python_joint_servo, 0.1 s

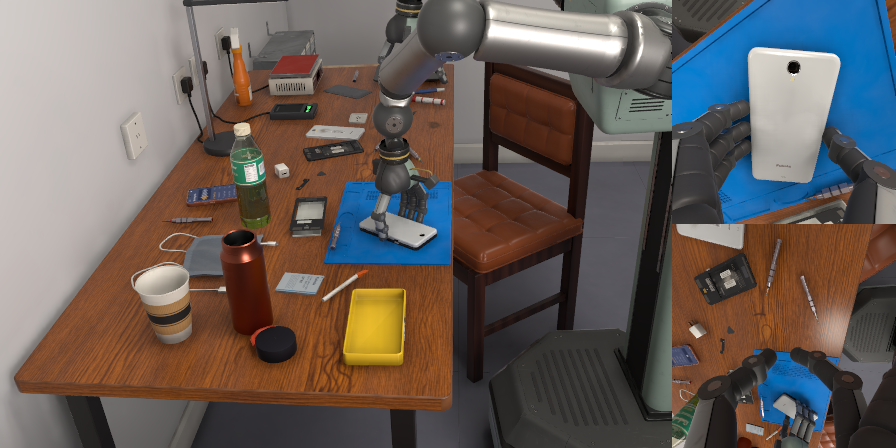R joints 137 56 -123 125 -78 15 -25, 468 -292 215, 17 0 -99, -99 1 -17, 13, tips 0 -17 145, 23 102 129, 0 14 147, -23 102 129. L joints 108 15 -126 104 -54 11 47, 491 65 26, -1 -3 -100, 64 77 -2, 72, tips 0 48 145, 23 -42 147, 0 -41 147, -23 -41 147. Torso joints 630. Base. Camera 506 1360 770, 8 -87 -49, -100 -4 -8
right.servo_j([2.387, 0.982, -2.149, 2.186, -1.357, 0.264, -0.434])
right.gripper.move(0.013)
right.move_thumb(0.000, -0.017, 0.145)
right.move_index(0.023, 0.102, 0.129)
right.move_middle(0.000, 0.014, 0.147)
right.move_ring(-0.023, 0.102, 0.129)
left.servo_j([1.893, 0.261, -2.200, 1.811, -0.949, 0.186, 0.819])
left.gripper.move(0.072)
left.move_thumb(0.000, 0.048, 0.145)
left.move_index(0.023, -0.042, 0.147)
left.move_middle(0.000, -0.041, 0.147)
left.move_ring(-0.023, -0.041, 0.147)
torso.move(0.630)
base.move(0.000, 0.000, 0.000)

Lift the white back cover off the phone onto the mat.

right.servo_j([2.387, 0.983, -2.149, 2.187, -1.356, 0.263, -0.434])
right.move_thumb(0.000, -0.017, 0.146)
left.servo_j([1.911, 0.269, -2.189, 1.823, -0.961, 0.199, 0.823])
left.gripper.move(0.057)
left.move_thumb(0.000, 0.042, 0.145)
left.move_index(0.023, -0.038, 0.147)
left.move_middle(0.000, -0.036, 0.147)
left.move_ring(-0.023, -0.038, 0.147)
